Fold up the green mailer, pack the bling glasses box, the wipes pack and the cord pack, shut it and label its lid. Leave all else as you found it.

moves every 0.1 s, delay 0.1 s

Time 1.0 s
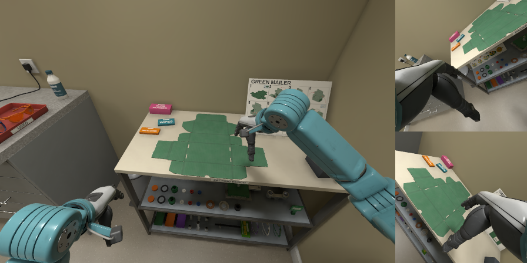C539 R537598346500600500483500599096t515488623i521606624m504606625e595585288 L443617296500600500517500401096t515512623i521394624m504394625e430619225 E490539

hold
R500501500 L500501500
Re501497497 Le499495494
Re501493494 Le499489489
Re501489491 Le499485485
Re501489491 Le499484485
Re501490492 L500500500e499485487
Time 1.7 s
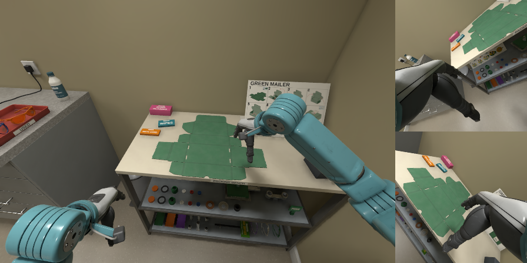C539 R537603348500600500483500599096t515488623i521606624m504606625e595586286 L443622298500600500517500401096t515512623i521394624m504394625e429618221 E490539

R500500500e501492494 Le500489491
Re500496497
hold
hold
hold
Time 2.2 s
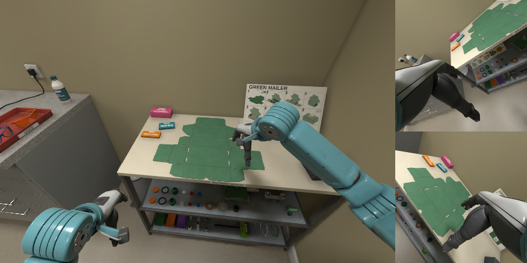C539 R537607349500600500483500599096t515488623i521606624m504606625e595588286 L443626299500600499517499401096t515512623i521394624m504394625e429619219 E490539

E506510
E520531
E534553
E538560
E528545
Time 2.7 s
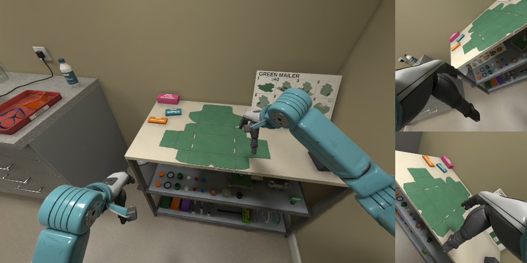C547 R548603346500600500492500600096t515488623i521606624m504606625e600585278 L450622305500600500508500400096t515512623i521394624m504394625e428616227 E496548

hold
hold
hold
hold
hold
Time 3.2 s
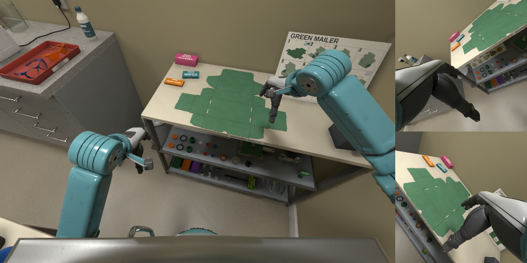C554 R556601344500600500500500600096t515488623i521606624m504606625e603582272 L456620310500600500500500400096t515512623i521394624m504394625e429613233 E500554

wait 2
B505501493
B514504481
B525507467
B534509454
B542511443
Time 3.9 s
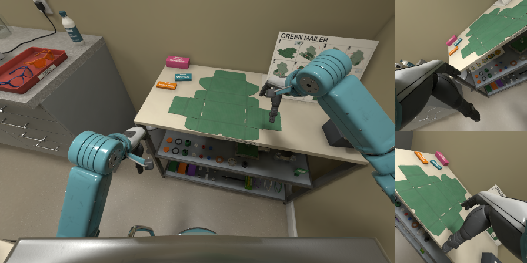C554 R556601344500600500500500600096t515488623i521606624m504606625e604582272 L456620310500600500500500400096t515512623i521394624m504394625e429613234 E500554

B548512434
B552513429
B553513428
B551512430
B548511435
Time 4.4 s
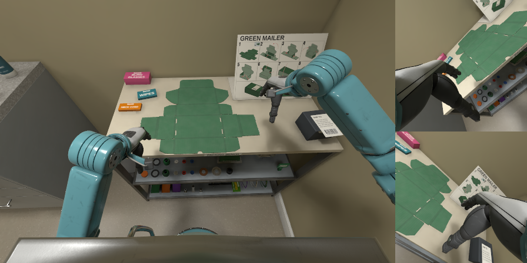C554 R556601344500600500500500600096t515488623i521606624m504606625e604582271 L456620310500600499500499400096t515512623i521394624m504394625e429613233 E500554

B543511442
B535509452
B526507464
B515504478
B505502491
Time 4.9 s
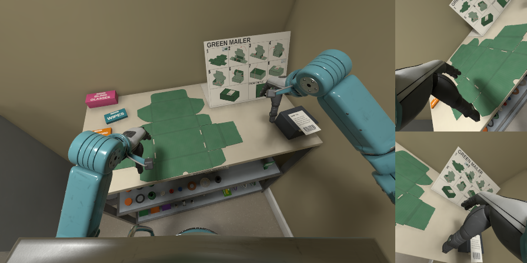C554 R556601344500600500500500600096t515488623i521606624m504606625e603582271 L456620310500600499500499400096t515512623i521394624m504394625e429613233 E500554

hold
hold
hold
hold
hold
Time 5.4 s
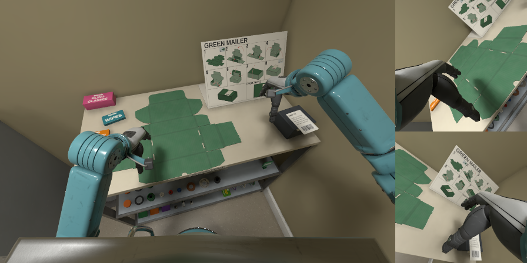C554 R556601344500600500500500600096t515488623i521606624m504606625e603582271 L456620310500600500500500400096t515512623i521394624m504394625e428613233 E500554

hold
hold
Li499500500m500508500
Li497500500m500530494
Li495500500m501553474
Li495500500m502551453
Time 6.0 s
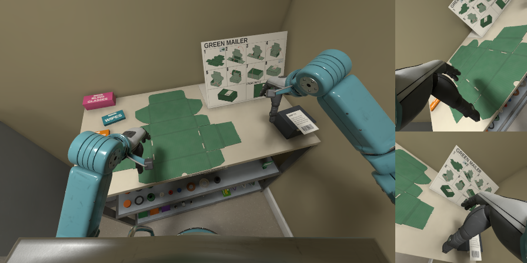C554 R556601344500600500500500600096t515488623i521606624m504606625e603582272 L456620310500600500500500400087t515512623i518395624m505427617e428613233 E500554

Lm501529457
Lm501509476
Lm501501492
Lm500501498
hold
hold
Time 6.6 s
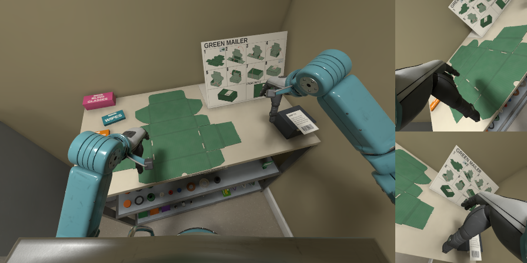C554 R556601344500600500500500600096t515488623i521606624m504606625e603582272 L456620310500600500500500400072t515512623i515395624m506457575e428613233 E500554

Ri499500500m500496500
Ri497500500m500476497
Ri496500500m501450480
Ri495500500m502446456
Rm502466457
Rm501488474
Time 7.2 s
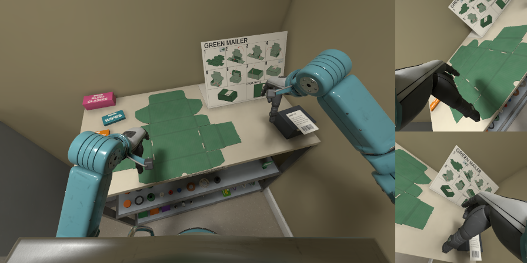C554 R556601344500600500500500600074t515488623i516605624m505549594e603582272 L456620310500600500500500400072t515512623i515395624m506457575e428613233 E500554

hold
Rm500499495
hold
hold
hold
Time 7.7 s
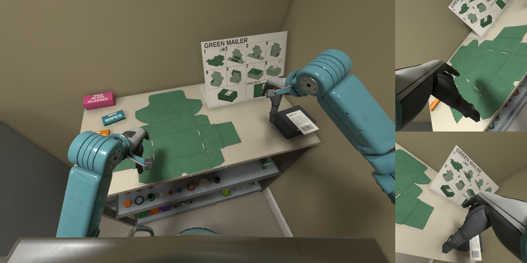C554 R556601344500600500500500600072t515488623i515605624m506544575e603582272 L456620310500600500500500400072t515512623i515395624m506457575e428613233 E500554

R492507504499499500500t500503501i500491502 L491502506499499500500t500497501i500509502e489498506
R483514509498497500500t500509502i500486502 L482504513499497500500t500491502i500514502e479496511
R478518511498496500500t500511501i500484497 L477505517498496500500t500489501i500516497e481495512
R479518511499497499500t500512501i500488493 L477505516498496499500t500488500i500512492e488496510
R480517510499497499500t500509498i500490486 L479504515498497499500t500491498i500511486
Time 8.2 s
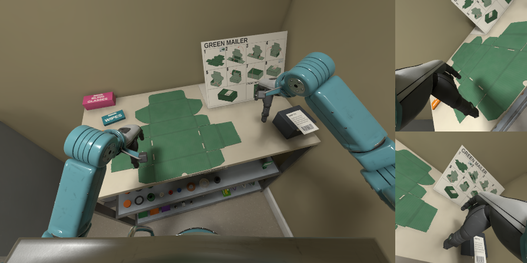C554 R550606347500600498496502600053t515498625i515588624m506544575e597585275 L449621315500600497505497400053t515502625i515412624m506457574e422612238 E500554

R480517510498496500500t500509492i501491485 L479504515498497500500t500491493i501509486
R479517511498496500500t500511485i500497492 L478504516499497500500t500488485i500503493
R479518511498497500500t500510484i500498496 L478505516499496500500t500490485i500502496
R479517510499497500500t500506496i500498499m500500499 L478505515498496500500t500494495i500502498
R480517510499496500500t500509502i502489496m500500497 L478504515498497500500t500492502i502511495m500500497
